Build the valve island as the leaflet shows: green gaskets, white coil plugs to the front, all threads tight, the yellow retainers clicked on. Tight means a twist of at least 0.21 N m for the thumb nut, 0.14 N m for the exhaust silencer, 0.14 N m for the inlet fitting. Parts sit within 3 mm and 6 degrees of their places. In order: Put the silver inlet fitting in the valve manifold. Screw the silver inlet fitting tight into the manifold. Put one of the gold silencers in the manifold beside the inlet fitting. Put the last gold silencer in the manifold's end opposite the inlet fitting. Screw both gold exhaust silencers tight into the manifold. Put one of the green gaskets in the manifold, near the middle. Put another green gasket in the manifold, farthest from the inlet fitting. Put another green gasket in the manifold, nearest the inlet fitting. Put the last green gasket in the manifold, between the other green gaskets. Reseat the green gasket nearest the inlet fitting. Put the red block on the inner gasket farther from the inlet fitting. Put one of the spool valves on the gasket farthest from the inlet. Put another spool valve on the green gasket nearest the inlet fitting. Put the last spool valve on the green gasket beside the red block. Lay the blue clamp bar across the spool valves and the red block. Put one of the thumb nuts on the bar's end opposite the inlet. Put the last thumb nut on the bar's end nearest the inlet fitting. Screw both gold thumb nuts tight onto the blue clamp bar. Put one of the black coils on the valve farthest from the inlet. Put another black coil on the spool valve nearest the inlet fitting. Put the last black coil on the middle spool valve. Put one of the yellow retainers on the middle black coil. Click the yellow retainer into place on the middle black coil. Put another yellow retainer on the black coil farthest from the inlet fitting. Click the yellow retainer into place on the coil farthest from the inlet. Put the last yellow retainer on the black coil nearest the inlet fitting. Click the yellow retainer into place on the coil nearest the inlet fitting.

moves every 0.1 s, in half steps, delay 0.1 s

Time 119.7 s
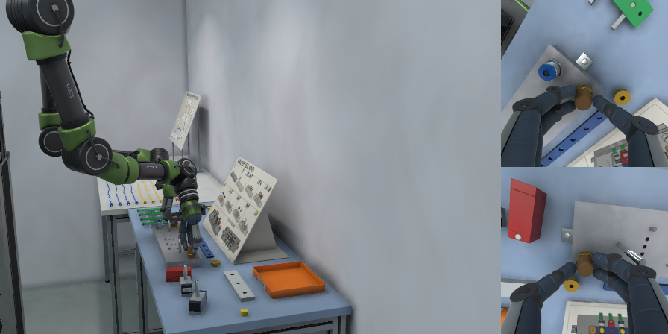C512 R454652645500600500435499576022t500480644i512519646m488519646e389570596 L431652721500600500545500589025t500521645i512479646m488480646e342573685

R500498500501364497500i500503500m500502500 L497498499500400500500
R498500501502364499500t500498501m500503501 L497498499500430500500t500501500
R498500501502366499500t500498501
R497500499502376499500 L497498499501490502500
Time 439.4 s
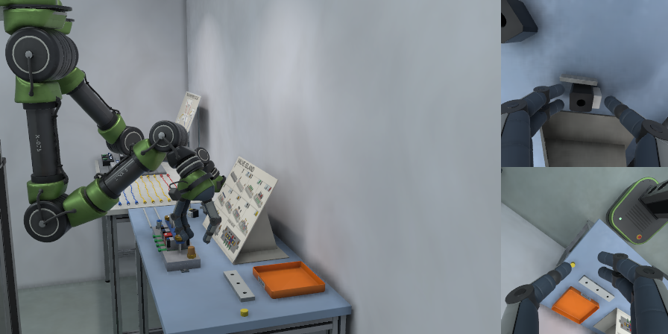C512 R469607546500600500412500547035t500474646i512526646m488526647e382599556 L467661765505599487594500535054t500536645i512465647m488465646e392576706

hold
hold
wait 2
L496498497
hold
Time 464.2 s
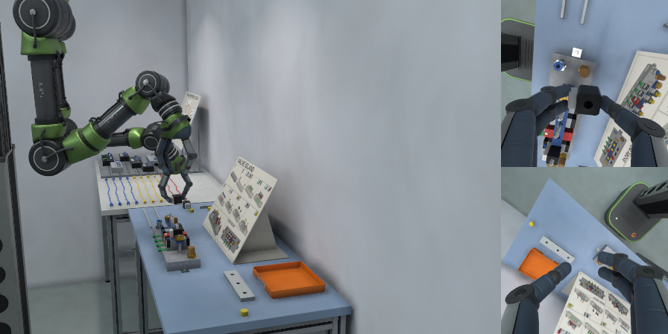C512 R450581605500600500412500547035t500474646i512526646m488526647e363573615 L431630711501600501592499540036t500526645i512474647m488473646e330573721

L487502406498520501500
L492502439498512501500
L496502464
L497506486
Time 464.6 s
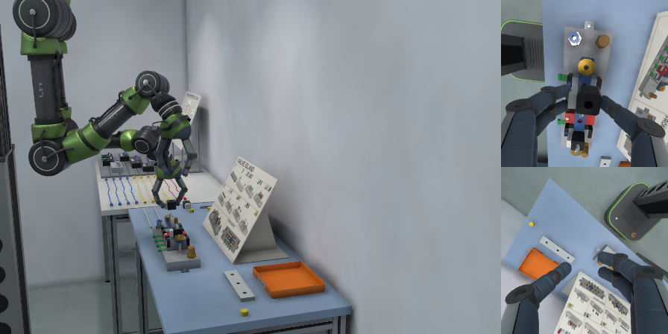C512 R450581605500600500412500547035t500474646i512526646m488526647e363573615 L430630698500600500595500531036t500526645i512474647m488473646e331573721

L497508495
L497508499
hold
hold
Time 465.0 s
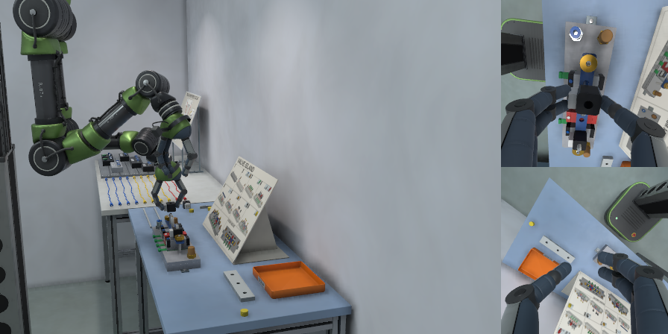C512 R450581605500600500412500547035t500474646i512526646m488526647e363573615 L429632697500600500595500531036t500526645i512474647m488473646e331573721

L498498501500502500500
hold
hold
hold
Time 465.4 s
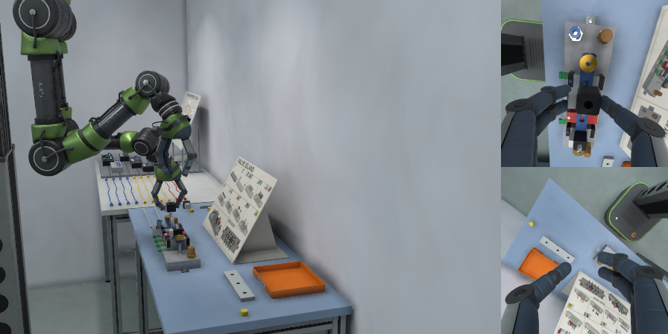C512 R450581605500600500412500547035t500474646i512526646m488526647e363573615 L430632697500600500595500530036t500526645i512474647m488473646e331573721

hold
L496502500498498501500
L496504500499496503500
L496506500
L497506499
L496506500
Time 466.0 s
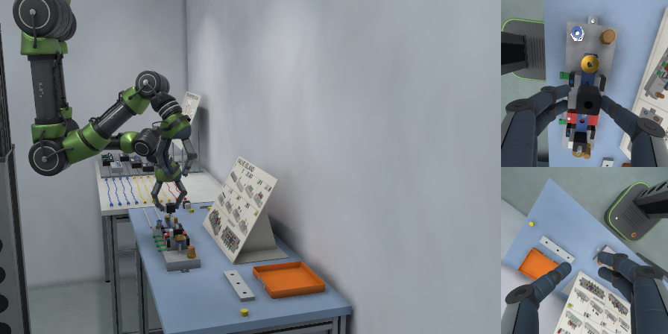C512 R450581605500600500412500547035t500474646i512526646m488526647e363573615 L429633697499600500595501532036t500526645i512474647m488473646e332573721

L498506501
L498506501
L498506501m500513496
L498508501
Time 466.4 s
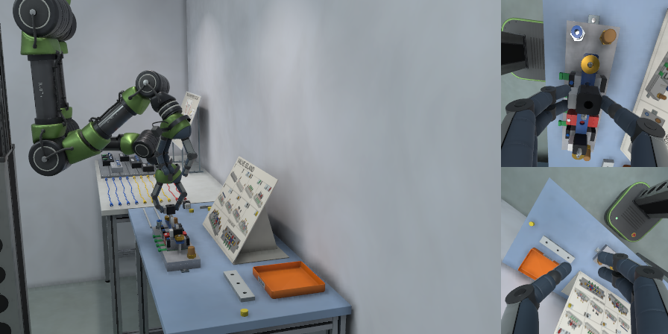C512 R450581605500600500412500547035t500474646i512526646m488526647e363573615 L429634697499600500595501532036t500526645i512474647m488473646e332573720

L498508501
L498510501
L497510499
L497512499
